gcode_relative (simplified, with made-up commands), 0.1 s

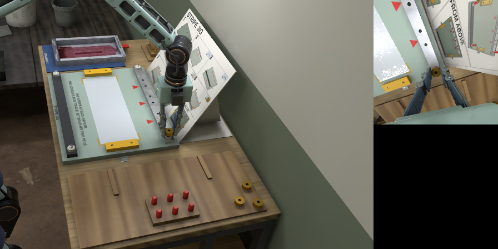R 621 -42 62, -1 0 -100, 100 -10 -1, 26. Base. Camera 240 -1023 943, 32 71 -63, 94 -32 12

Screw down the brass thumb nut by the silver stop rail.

G91 G1 X0.4 Y0.0 Z0.0 A-0.1 B-0.1 C-7.5 S0.0
